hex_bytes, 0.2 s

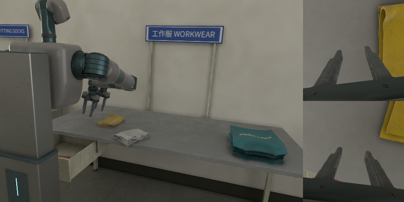R -483 474 1565, -23 97 6, 93 24 -27, 55. L -434 474 1731, -23 97 6, 93 24 -27, 55. Base. Camera 1375, 1 22 98, 100 -5 0

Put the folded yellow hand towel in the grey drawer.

8008008008008008009138008008008008008009248EB524803
